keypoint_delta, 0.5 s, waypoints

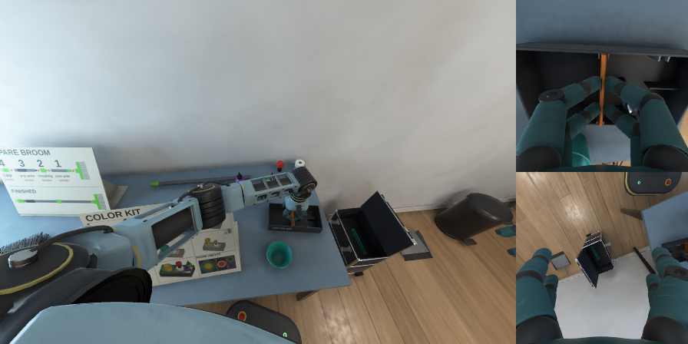R 508 305 90, 0 100 0, -95 0 31, 112, tips 19 -66 131, 19 66 131, -19 66 131, -19 -66 131. L 143 645 343, 1 100 0, 100 -1 -3, 0, tips 19 8 130, 19 -7 130, -19 -8 130, -19 7 130. Base. Head 18 48. Camera 1499, 0 74 67, 100 0 0

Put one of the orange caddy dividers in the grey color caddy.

R500500500500500500500500500 L500507500506499500496499500t500503500i500498500m500498500r500502500 B500500500
